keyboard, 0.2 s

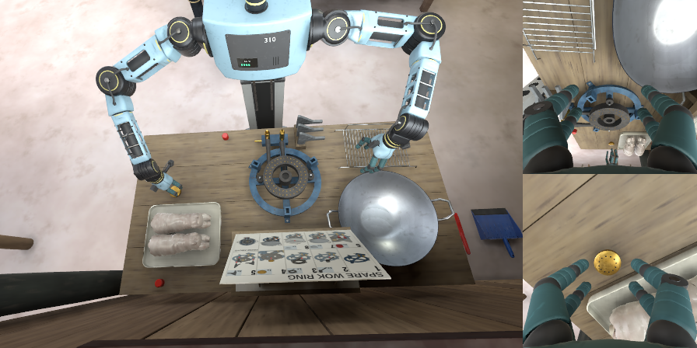R -460 1014 326, 0 100 1, 89 0 -46, 56, tips 19 -36 131, 19 36 131, -19 36 131, -19 -36 131. L 343 852 375, -26 97 -1, 4 0 -100, 83, tips 19 50 131, 19 -50 131, -19 -50 131, -19 50 131. Base. Camera 1831, -5 93 35, 100 5 0

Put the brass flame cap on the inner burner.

R> a1 f10 x1
